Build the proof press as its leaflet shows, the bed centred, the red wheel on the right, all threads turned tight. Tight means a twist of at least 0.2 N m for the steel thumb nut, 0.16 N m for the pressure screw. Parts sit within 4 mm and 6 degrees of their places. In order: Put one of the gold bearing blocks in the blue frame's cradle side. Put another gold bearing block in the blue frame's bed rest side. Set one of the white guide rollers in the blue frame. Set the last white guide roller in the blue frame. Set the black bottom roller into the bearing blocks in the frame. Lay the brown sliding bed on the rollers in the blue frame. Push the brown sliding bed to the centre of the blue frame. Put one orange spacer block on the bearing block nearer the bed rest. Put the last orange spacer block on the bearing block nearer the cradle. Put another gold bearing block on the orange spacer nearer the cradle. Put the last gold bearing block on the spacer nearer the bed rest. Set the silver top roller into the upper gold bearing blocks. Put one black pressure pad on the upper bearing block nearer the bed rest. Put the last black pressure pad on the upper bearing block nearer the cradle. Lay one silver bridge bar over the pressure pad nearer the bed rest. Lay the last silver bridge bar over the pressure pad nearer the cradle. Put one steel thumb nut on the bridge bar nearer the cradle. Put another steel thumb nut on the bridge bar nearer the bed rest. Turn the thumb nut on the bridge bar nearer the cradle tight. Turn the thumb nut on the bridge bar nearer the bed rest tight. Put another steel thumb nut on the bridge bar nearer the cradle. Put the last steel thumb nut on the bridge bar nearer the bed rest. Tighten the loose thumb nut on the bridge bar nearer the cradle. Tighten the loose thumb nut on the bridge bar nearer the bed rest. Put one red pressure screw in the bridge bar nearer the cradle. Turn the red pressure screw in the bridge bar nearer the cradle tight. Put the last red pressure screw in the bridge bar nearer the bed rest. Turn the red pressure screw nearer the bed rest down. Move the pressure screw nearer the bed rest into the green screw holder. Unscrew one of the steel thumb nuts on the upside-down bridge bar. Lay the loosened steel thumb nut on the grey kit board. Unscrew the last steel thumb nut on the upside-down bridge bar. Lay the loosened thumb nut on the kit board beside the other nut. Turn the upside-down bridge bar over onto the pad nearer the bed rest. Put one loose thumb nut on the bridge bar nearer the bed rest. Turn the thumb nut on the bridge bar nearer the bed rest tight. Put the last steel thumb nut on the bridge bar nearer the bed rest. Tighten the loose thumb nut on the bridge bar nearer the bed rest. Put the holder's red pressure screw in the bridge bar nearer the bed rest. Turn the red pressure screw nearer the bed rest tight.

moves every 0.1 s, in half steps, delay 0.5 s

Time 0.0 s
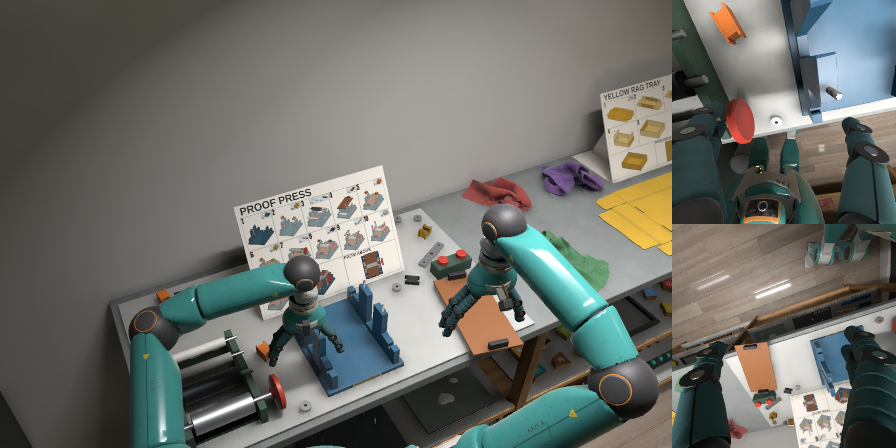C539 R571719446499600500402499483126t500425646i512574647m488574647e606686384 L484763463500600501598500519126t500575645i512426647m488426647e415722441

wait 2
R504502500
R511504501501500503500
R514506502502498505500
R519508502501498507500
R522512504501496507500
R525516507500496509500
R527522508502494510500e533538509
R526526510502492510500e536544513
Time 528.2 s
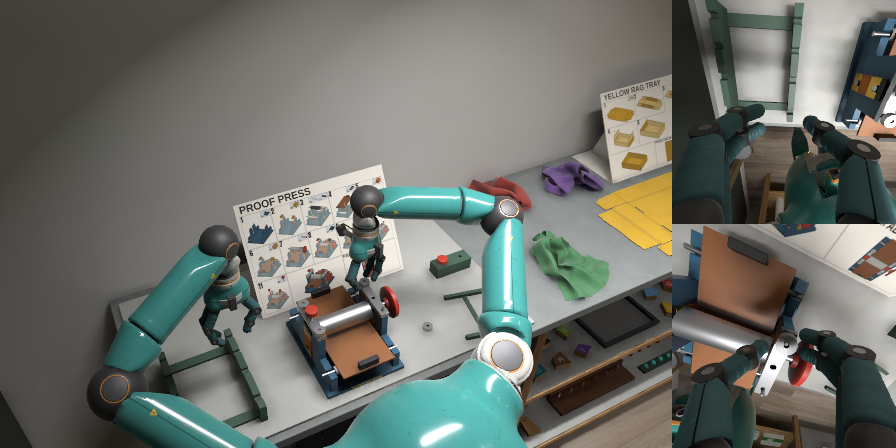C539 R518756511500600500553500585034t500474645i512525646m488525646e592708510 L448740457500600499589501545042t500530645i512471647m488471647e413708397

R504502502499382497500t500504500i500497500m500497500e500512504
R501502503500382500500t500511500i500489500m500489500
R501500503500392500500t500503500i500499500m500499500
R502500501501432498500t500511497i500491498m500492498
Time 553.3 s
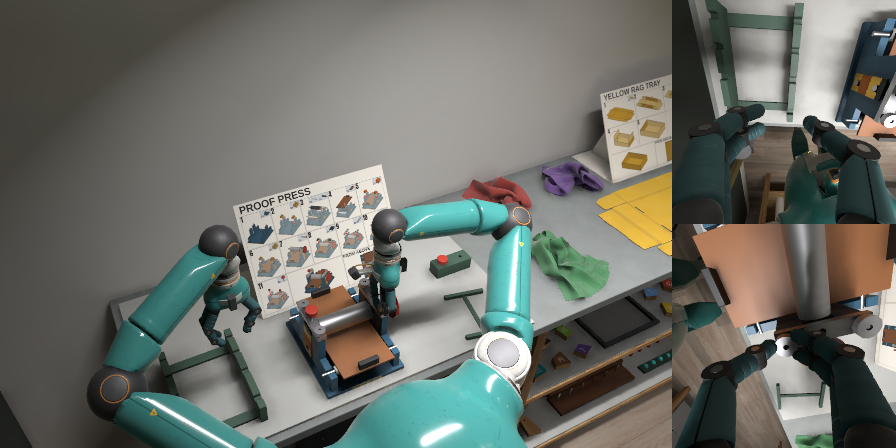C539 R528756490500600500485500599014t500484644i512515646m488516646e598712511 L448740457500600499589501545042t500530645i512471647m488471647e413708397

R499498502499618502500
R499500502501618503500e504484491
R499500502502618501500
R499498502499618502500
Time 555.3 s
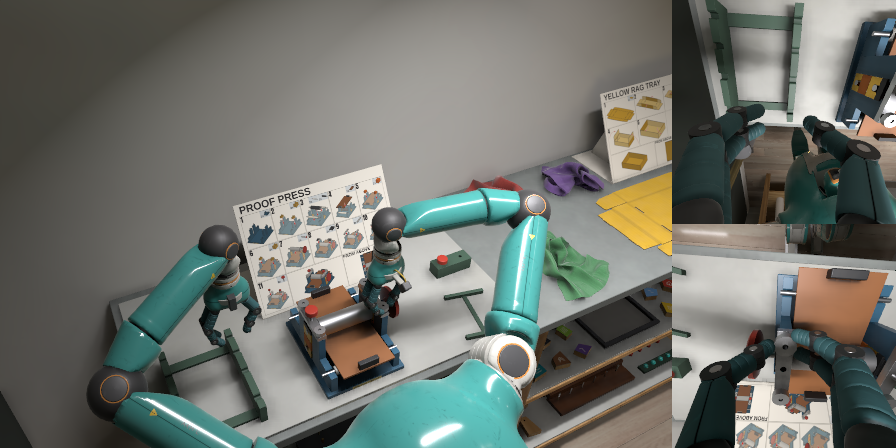C539 R528756491500600500415500448019t500481645i512516646m488518646e602698503 L448740457500600499589501545042t500530645i512471647m488471647e413708397

R497500501500382500500e497512507
R498500499500382500500
R498500499501382498500
R499500497501382498500e492512507
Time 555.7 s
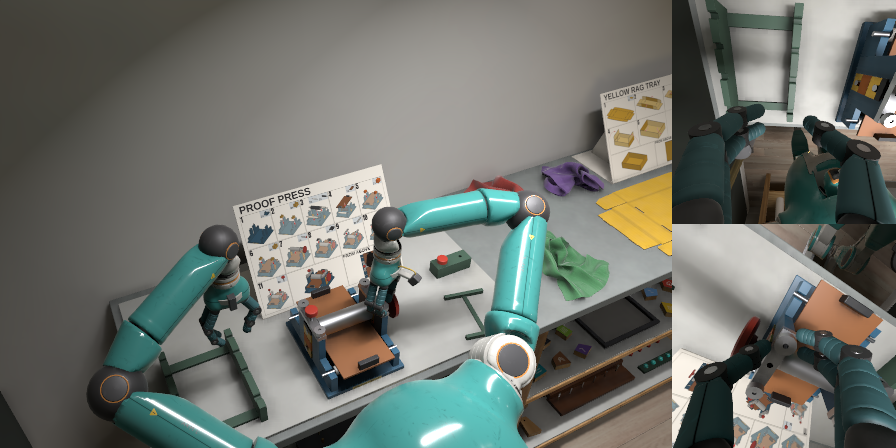C539 R528756491500600500457500410030t500476645i512522646m488523646e602699504 L448740457500600499589501545042t500530645i512471647m488471647e413708397

R497500496501382498500
R499500497501384498500e495510506
R501500498499384497500
R499500497499382497500
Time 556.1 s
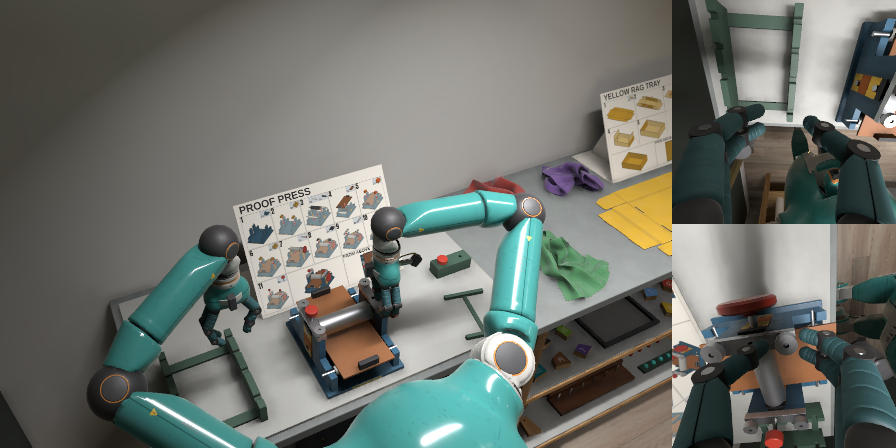C539 R527755491499600500544500410033t500474645i512524646m488525646e601702506 L448740457500600499589501545042t500530645i512471647m488471647e413708397

R499502497500382500500e497512505
R501500498500382500500
R503498499501382498500
R503500499501384498500e497514507
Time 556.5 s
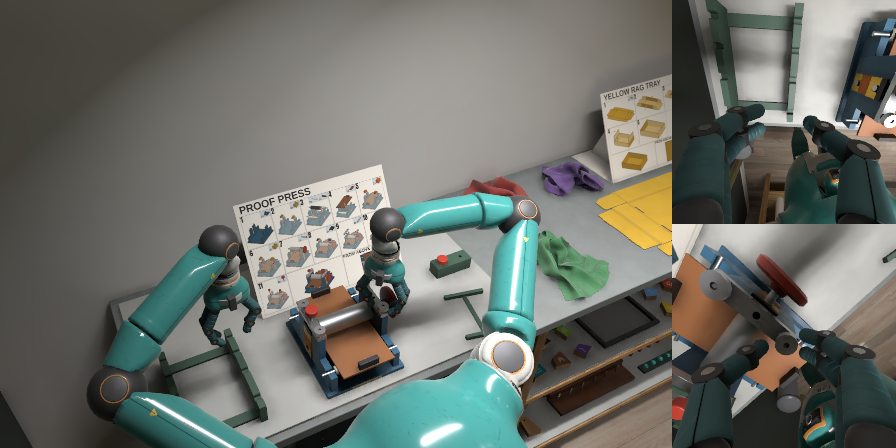C539 R527756491500600500597500478033t500474645i512524646m488525646e600705508 L448740457500600499589501545042t500530645i512471647m488471647e413708397

R503500499501384498500
R503500499500382500500
R502502501499382497500e499514506
R502500501499382497500
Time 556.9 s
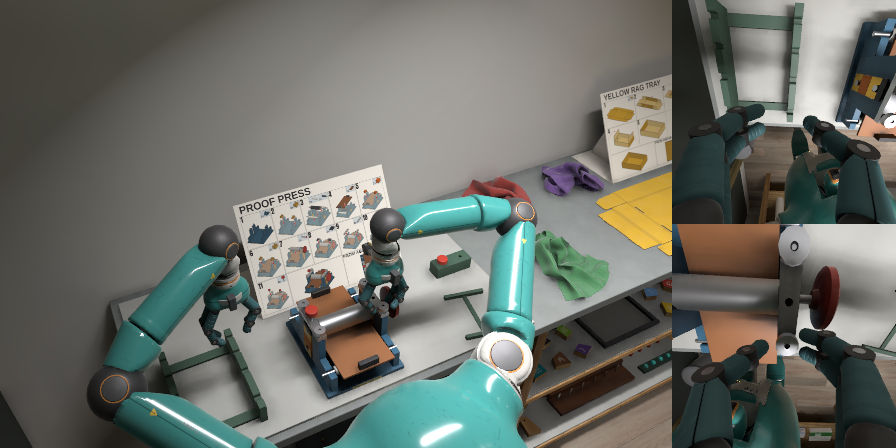C539 R527755490500600500571500571033t500474645i512524646m488525646e598709510 L448740457500600499589501545042t500530645i512471647m488471647e413708397

R502500501501382498500
R501502503501384498500e495516506
R501502503501384498500t500503500i500497500m500496500
R501500503501382498500t500511500i500489500m500489500
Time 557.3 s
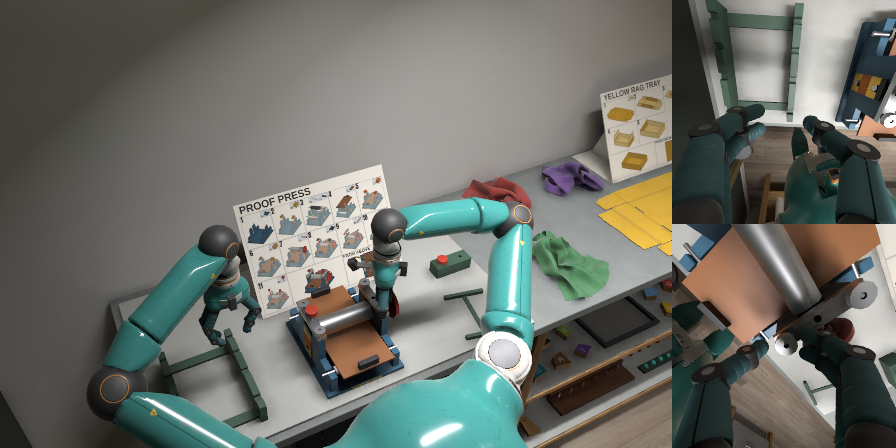C539 R528755490500600500500500600033t500474645i512524646m488525646e598712511 L448740457500600499589501545042t500530645i512471647m488471647e413708397

R501500503501390498500t500503500i500499500m500498500e497514505
R501500503498432499500t500507498i500494498m500494498
R500500500498476499500t500517493i500487495m500487495
Rt500527487i500478492m500478492
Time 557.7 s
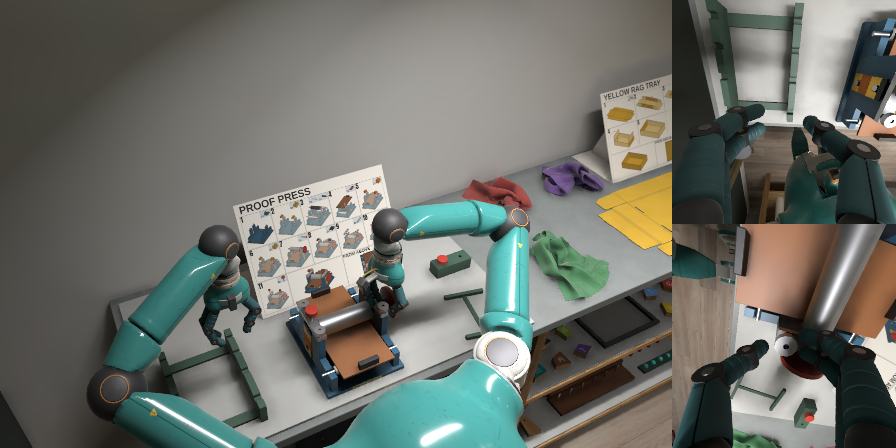C539 R528756490500600500422500563033t500474645i512524646m488525646e597715512 L448740457500600499589501545042t500530645i512471647m488471647e413708397

Rt500526487i500478492m500479492
R501500498500508500500m500481492
R499500497502550501500i500479491
R499500497502594501500
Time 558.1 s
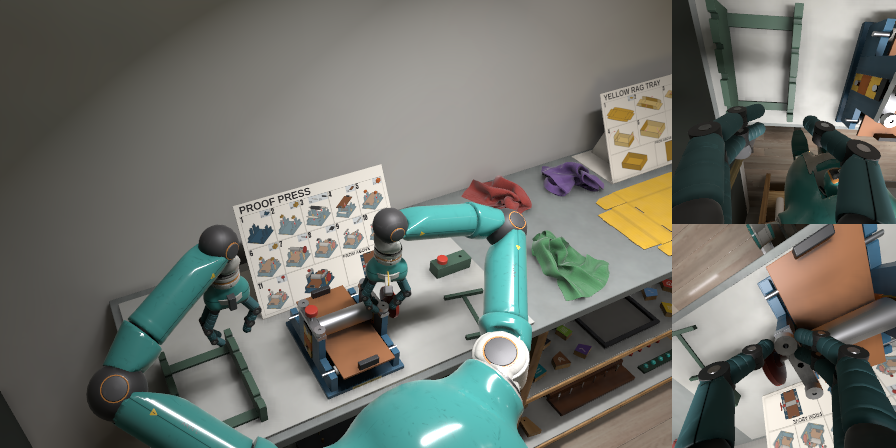C539 R528756491500600500400500493020t500482644i512519646m488518646e596719514 L448740457500600499589501545042t500530645i512471647m488471647e413708397

R499500497499614502500e508482493
R497500496499618502500
R497500496499618502500
R497500496499618502500e506480492
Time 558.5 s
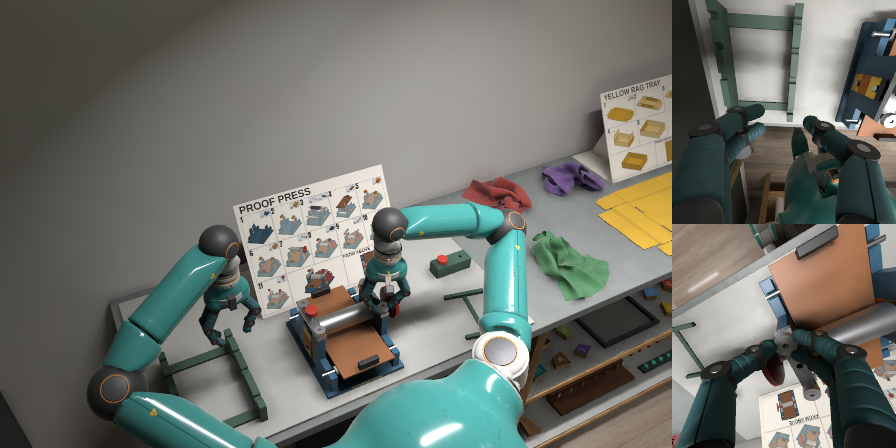C539 R528756491500600500400500495015t500484644i512517646m488515645e596719513 L448740457500600499589501545042t500530645i512471647m488471647e413708397

R496500498499618502500
R496500498499618502500
R496500500499618502500e502482492
R496500500499618502500
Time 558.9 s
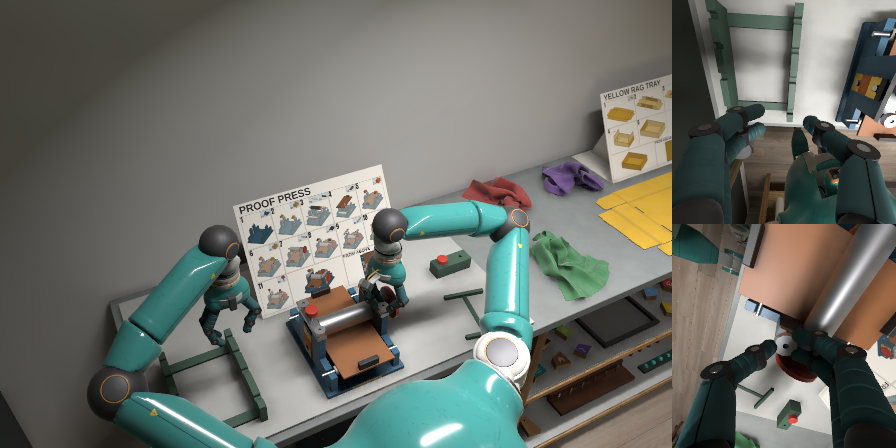C539 R528756490500600500426500568015t500484644i512516646m488515645e597715512 L448740457500600499589501545042t500530645i512471647m488471647e413708397

R496500500501618503500
R496500500502618501500e501484494
R496500503500618500500
R496500503499618502500
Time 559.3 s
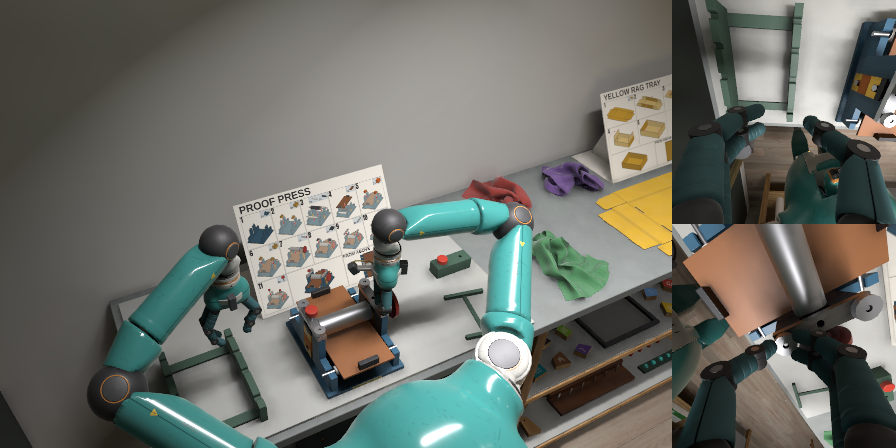C539 R528756490500600500507500600015t500484644i512517646m488515645e598712511 L448740457500600499589501545042t500530645i512471647m488471647e413708397

R498500504501618503500e506484492
R498500504501618503500
R499500502499618502500
R501500503499618502500e507486490
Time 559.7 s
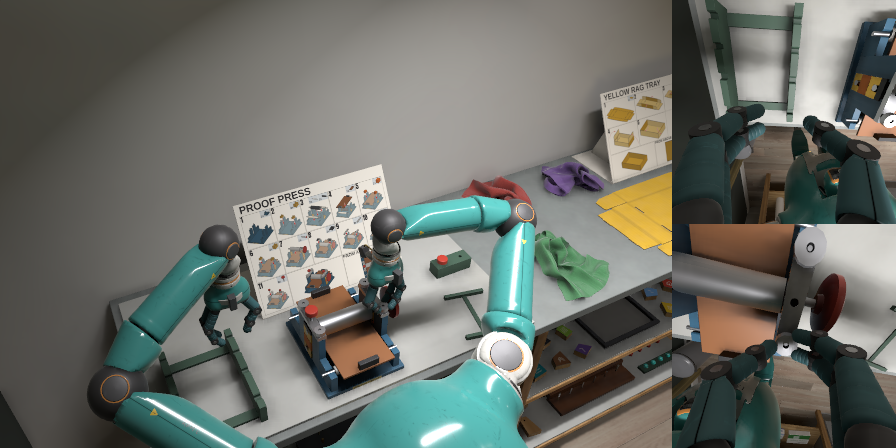C539 R528756490500600500582500557015t500484644i512517646m488515645e599708509 L448740457500600499589501545042t500530645i512471647m488471647e413708397

R501500503499616502500
R502500501502616501500
R502500501502618501500e504484491
R502500501499618502500
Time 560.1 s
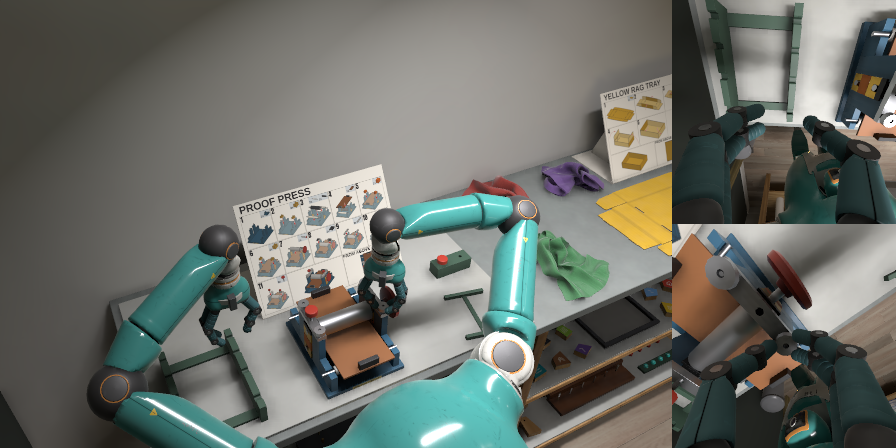C539 R527756491500600500596500471015t500484644i512517646m488515645e600705508 L448740457500600499589501545042t500530645i512471647m488471647e413708397

R503500499499618502500
R503500499500618500500t500519492i500483494m500486495e505482489
R504500497500618500500t500507497i500494498m500495498
R504500497502610501500t500499500i500501500m500501500
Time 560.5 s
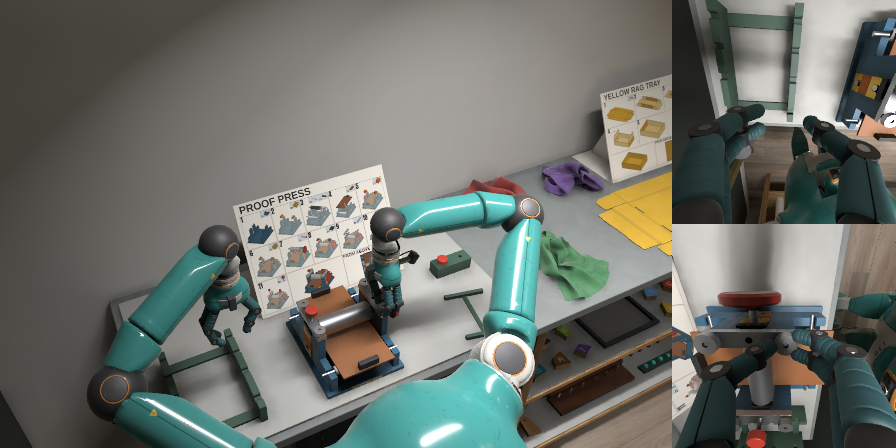C539 R527756491500600500538500408015t500484644i512517646m488515645e601703506 L448740457500600499589501545042t500530645i512471647m488471647e413708397

R503500499500568500500t500498500i500502500m500502500
R501500498500516500500t500498500i500503500m500503500
R500498500500454500500t500497500i500504500m500503500
R499498502500404500500t500494500i500506500m500507500e499510506
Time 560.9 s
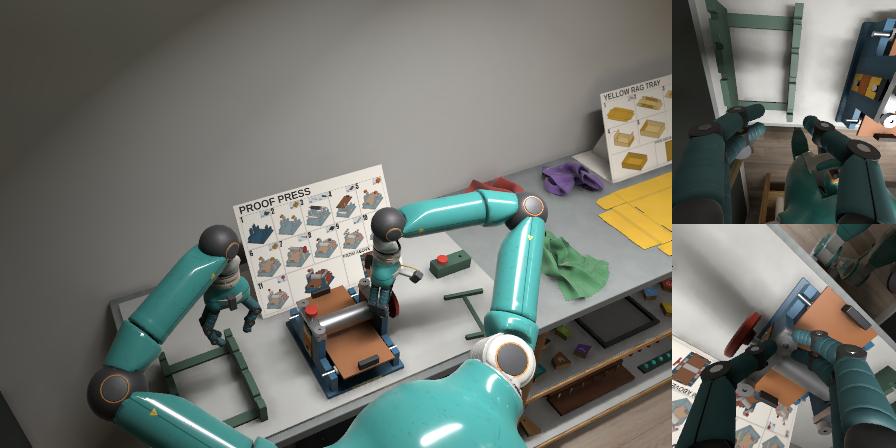C539 R528756491500600500442500419015t500484644i512517646m488515645e602698503 L448740457500600499589501545042t500530645i512471647m488471647e413708397

R499500502500386500500t500494501m500506501
R497500501501384498500i500503501
R497500501501382498500e494512508
R497500501501382498500m500501500
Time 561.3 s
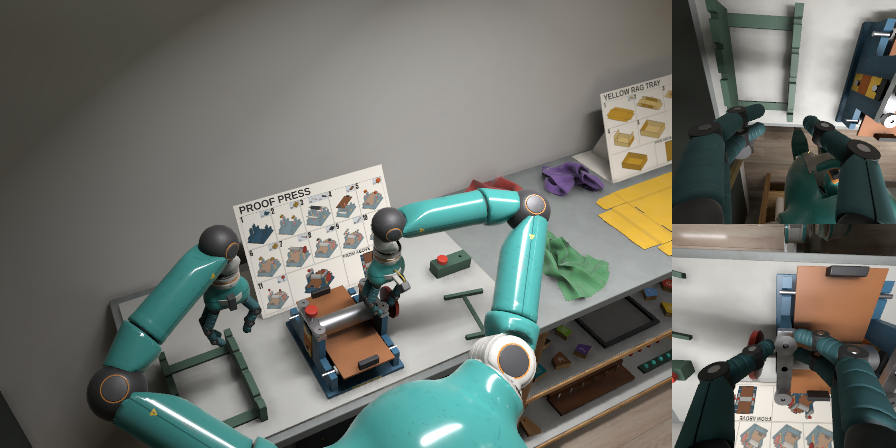C539 R528756491500600500415500447020t500481645i512519646m488518646e602698503 L448740457500600499589501545042t500530645i512471647m488471647e413708397

R498500499500382500500m500501500
R496500498501382498500e495508506
R498500499501384498500
R499500497501382498500
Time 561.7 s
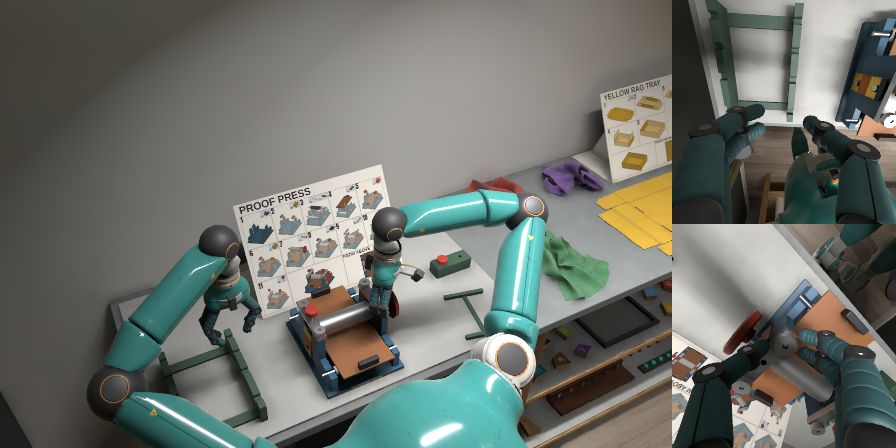C539 R528756491500600500478500402032t500475645i512524646m488524646e602701505 L448740457500600499589501545042t500530645i512471647m488471647e413708397

R499500497499382497500
R499500497499382497500e495510506
R499500497500384500500
R501500498500384500500
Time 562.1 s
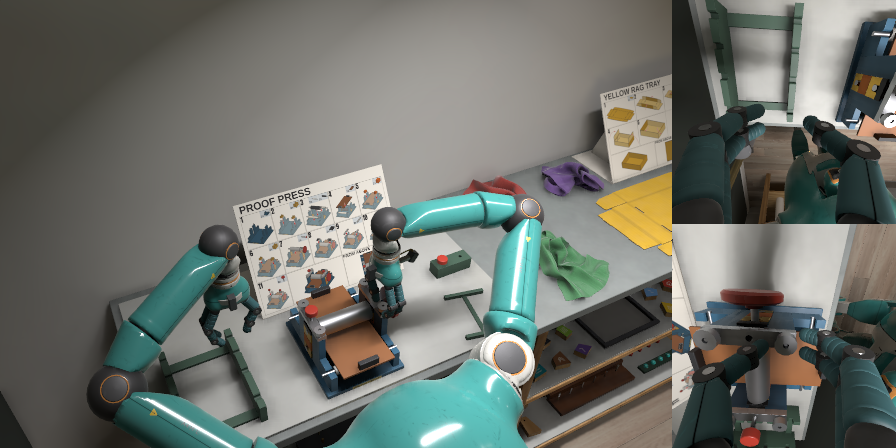C539 R527756491500600500563500422033t500474645i512525647m488525646e600703506 L448740457500600499589501545042t500530645i512471647m488471647e413708397

R503500499501382498500e497514507
R501500498501382498500
R501500498501382498500e499512506
R503500499501382498500
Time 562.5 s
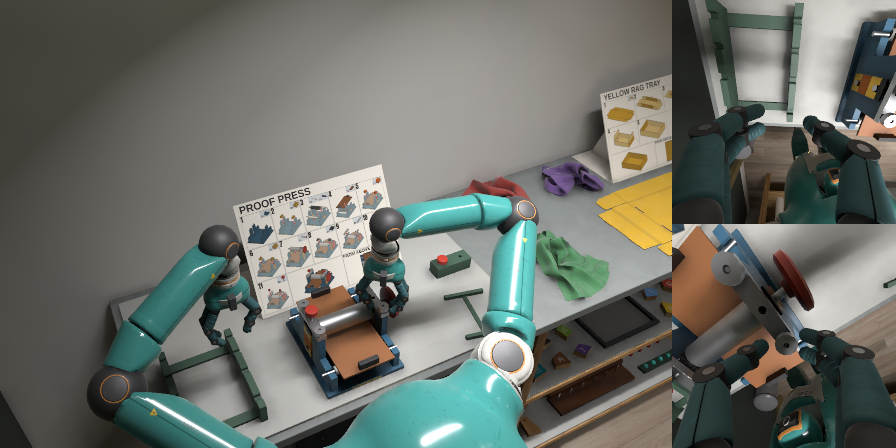C539 R527756491500600500599500511033t500474645i512525647m488525646e599707509 L448740457500600499589501545042t500530645i512471647m488471647e413708397

R503500499501384498500
R502500501499384497500e497512505
R502500501499382497500
R502500501500382500500
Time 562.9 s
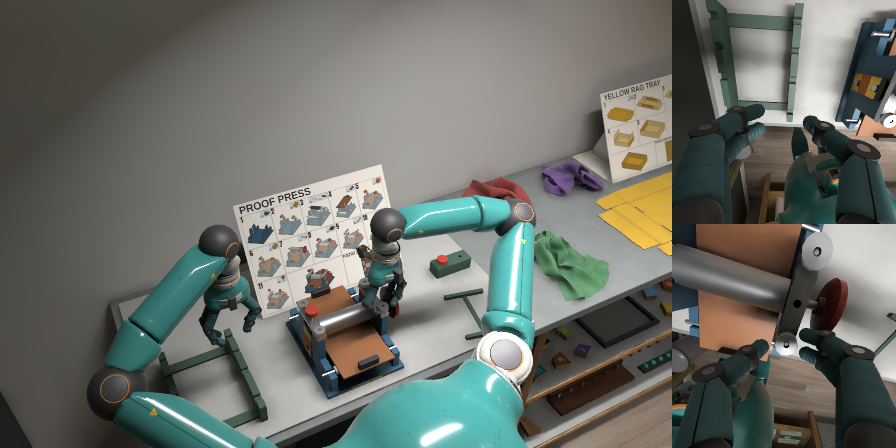C539 R527756490500600500563500578033t500474645i512525647m488525646e598709510 L448740457500600499589501545042t500530645i512471647m488471647e413708397

R502502501500382500500
R501502503501382498500t500504500i500495500m500496500e495516506
R501502503502382496500t500511500i500489500m500489500
R501500503501392498500t500507498i500494498m500495499
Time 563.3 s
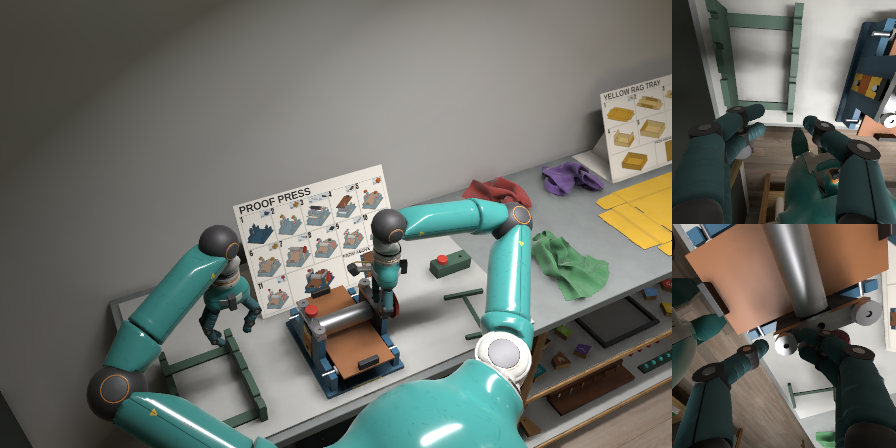C539 R528756490500600500478500598033t500474645i512525647m488525646e598712511 L448740457500600499589501545042t500530645i512471647m488471647e413708397

R501500503498432499500t500502500i500497500m500498500e496510503
Rt500502500i500498500m500499500
R500500500t500512496i500489497m500490497
Rt500520492i500483494m500484495
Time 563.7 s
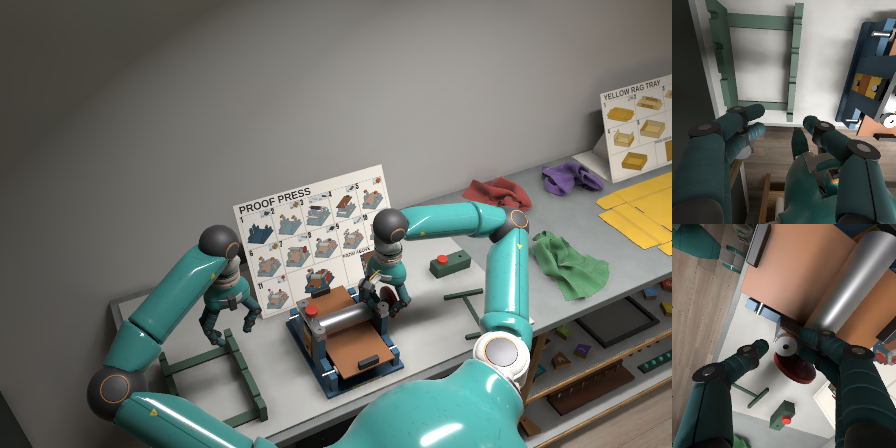C539 R528756490500600500410500544032t500475645i512524647m488524646e597717513 L448740457500600499589501545042t500530645i512471647m488471647e413708397

R500500500500508500500t500514494i500488495m500490496
R501500498502550501500t500515493i500488495m500490496
R499500497502594501500t500516493i500487495m500489496e503480493
R499500497499614502500
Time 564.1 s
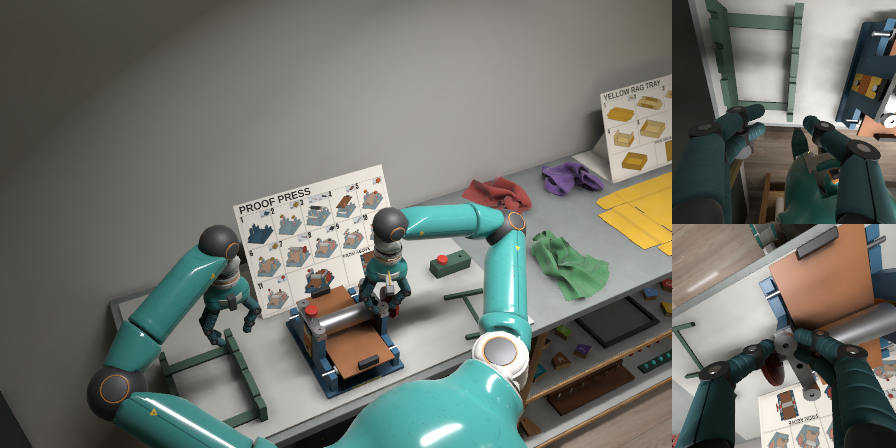C539 R528756491500600499400500493020t500481645i512518647m488519646e596719514 L448740457500600499589501545042t500530645i512471647m488471647e413708397

R499500497499618502500
R496500498499618502500m500488496e505482494
R496500498499616502500t500518492i500485494m500486495
R496500498499618502500t500521490i500483493m500485494
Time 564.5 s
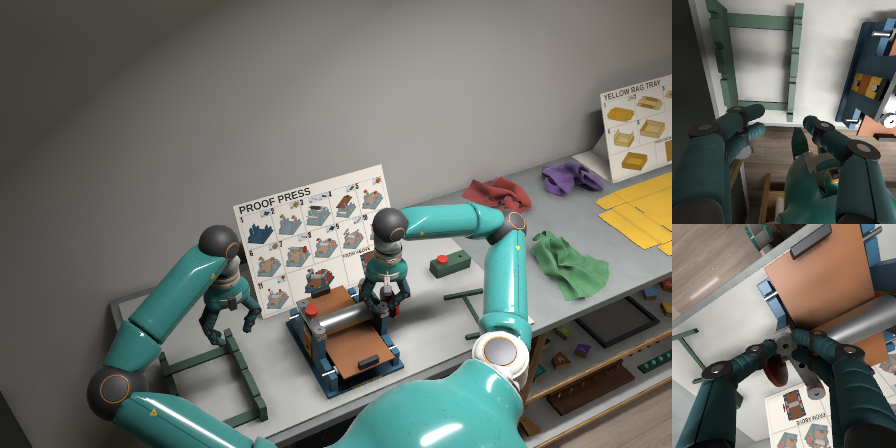C539 R528756491500600500400500509015t500484645i512516646m488515646e596718513 L448740457500600499589501545042t500530645i512471647m488471647e413708397

R496500498499618502500m500484494e502482492
R496500500499618502500
R497500501499618502500
R497500501500618500500t500520490e502482492
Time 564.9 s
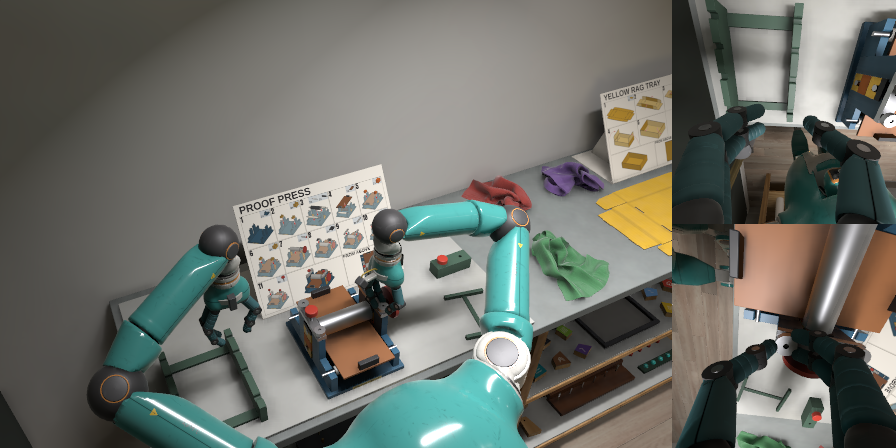C539 R528756490500600500443500582014t500484645i512516646m488515646e598714512 L448740457500600499589501545042t500530645i512471647m488471647e413708397

R497500501500618500500t500517492i500485494m500487495
R497500501501618503500t500518491m500486494
R499500502501618503500t500517492m500487495e506484492
R499500502499616502500t500518491m500486494
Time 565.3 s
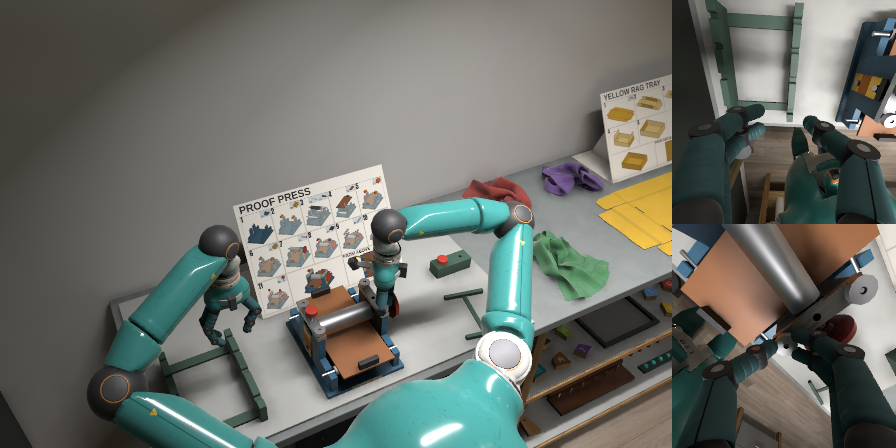C539 R528756490500600500529500596014t500485644i512516646m488515646e598711510 L448740457500600499589501545042t500530645i512471647m488471647e413708397

R499500502499616502500t500517492m500487495
R501500503500618500500t500513494i500488495m500490496e506486492
R501500503500618500500
R502500501500618500500t500514494i500488496
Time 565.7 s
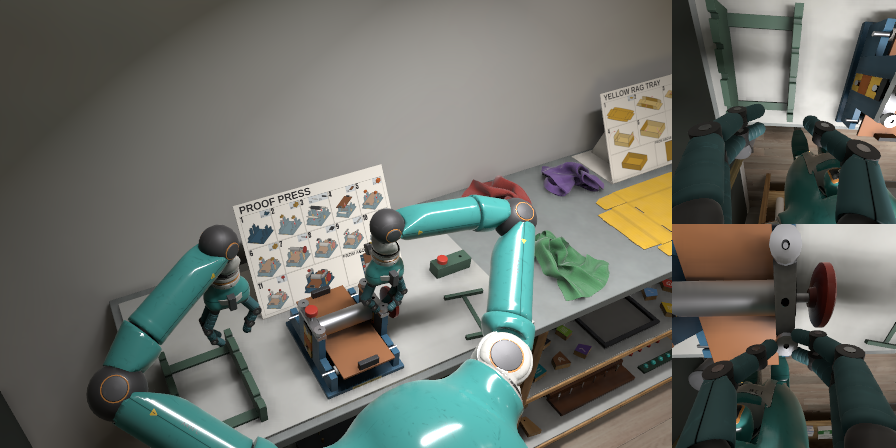C539 R527756490500600500593500537014t500485644i512516646m488515646e599708509 L448740457500600499589501545042t500530645i512471647m488471647e413708397

R502500501501618503500t500515494e507484490
R502500501501618503500m500489496
R502500501499618502500i500487495
R503500499499618502500t500517493e504488491
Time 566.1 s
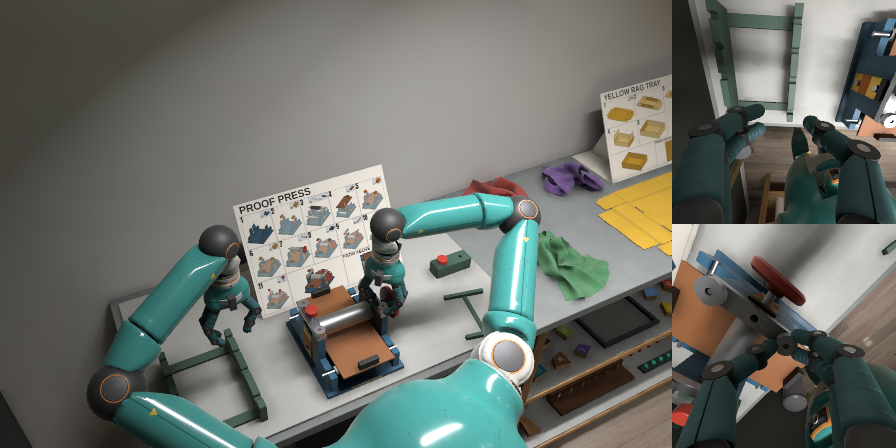C539 R527756491500600500587500451014t500484644i512516646m488515646e600704507 L448740457500600499589501545042t500530645i512471647m488471647e413708397

R503500499500618500500t500512495i500491497m500492497
R501500498500618500500t500504499i500497499m500497499
R501500498500608500500t500499500i500501500m500501500e502484490
R501500498500568500500t500498500i500502500m500502500
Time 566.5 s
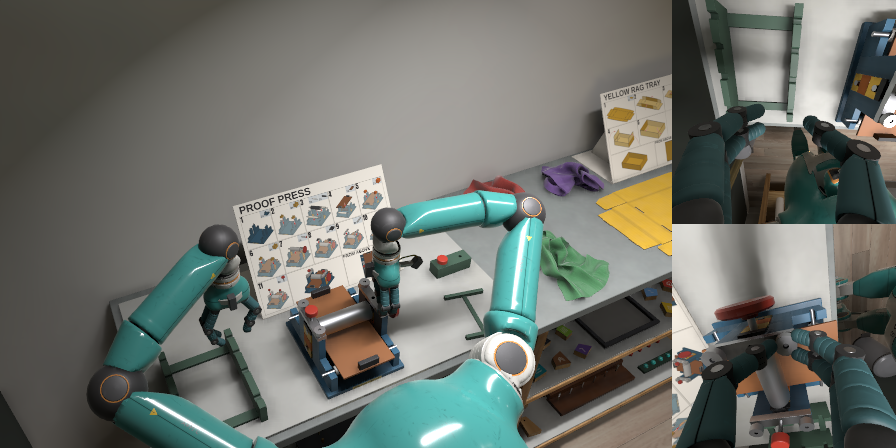C539 R528756491500600500516500401014t500484645i512516646m488515646e601701505 L448740457500600499589501545042t500530645i512471647m488471647e413708397

R501500498500516500500t500497500i500503500m500503500
R500498500500458500500t500496500i500504500m500504500
R499498502500414500500t500493500i500507500m500508500
R498498504500394500500e499510506
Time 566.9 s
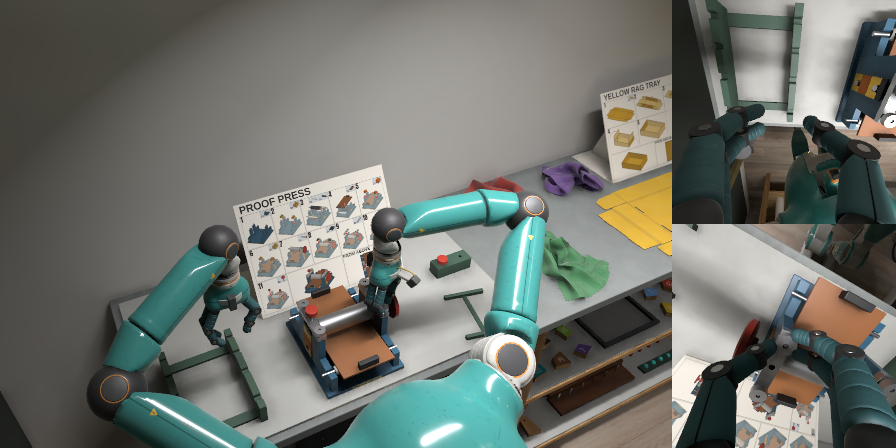C539 R528756491500600500426500433016t500483645i512516646m488516646e602698503 L448740457500600499589501545042t500530645i512471647m488471647e413708397

R499500502500392500500
R497500501501392498500m500501501
R497500501501392498500m500500501
R497500501501392498500e495510506
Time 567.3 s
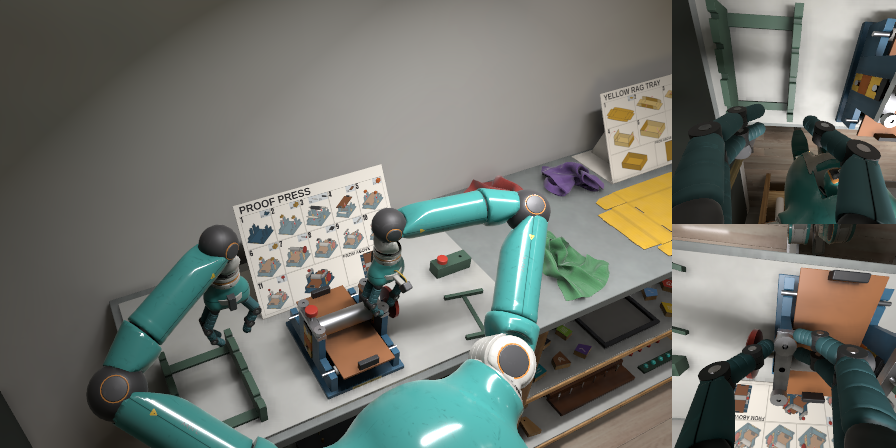C539 R528756491500600500422500437022t500480645i512519646m488519646e602698503 L448740457500600499589501545042t500530645i512471647m488471647e413708397

R498500499501390498500
R499500497501390498500
R499500497500392500500e497512507
R499500497498392499500
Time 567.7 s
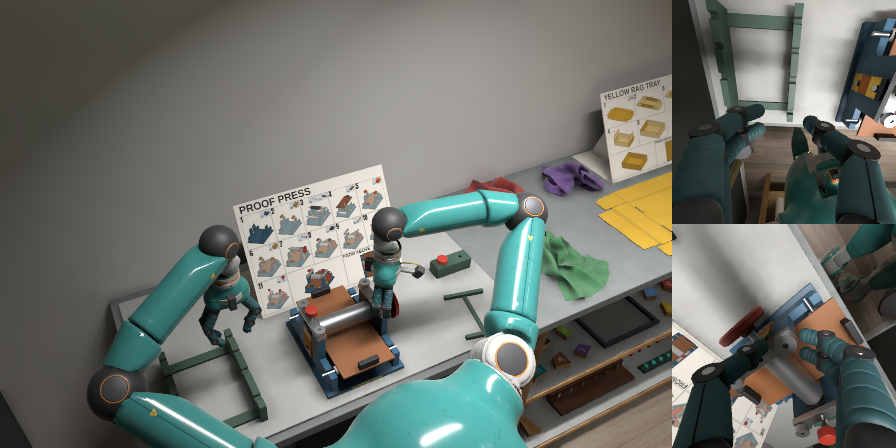C539 R528756491500600500492500400034t500474645i512524646m488525646e601701505 L448740457500600499589501545042t500530645i512471647m488471647e413708397

R499500497501392498500e495510506
R498502499501392498500
R499500497501392498500e497510505
R501500498500392500500
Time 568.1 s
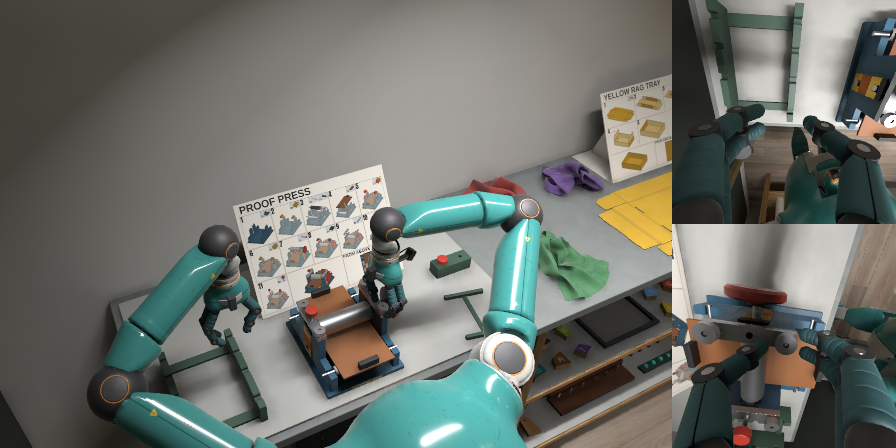C539 R527756491500600500569500427034t500474645i512525646m488525647e600704507 L448740457500600499589501545042t500530645i512471647m488471647e413708397

R501500498500390500500
R503500499501390498500e497510505
R503500499501392498500
R501500498499392497500
